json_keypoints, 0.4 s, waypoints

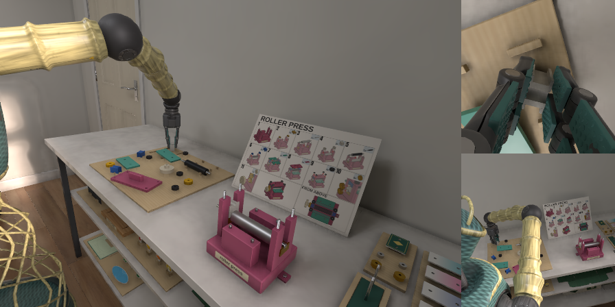R 720 321 50, 0 0 -100, 100 -9 0, 20. Base. Camera 634 -856 442, 30 89 -35, 95 -29 7
{"arm": {"points": [720.2, 321.8, 170.0, 700.3, 323.1, 50.0, 740.6, 319.5, 50.1]}, "base": [0.0, 0.0, 0.000]}

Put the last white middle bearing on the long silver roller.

{"arm": {"points": [731.3, 277.2, 214.1, 717.0, 278.9, 94.2, 744.4, 274.9, 94.1]}, "base": [0.2, 0.0, 0.000]}
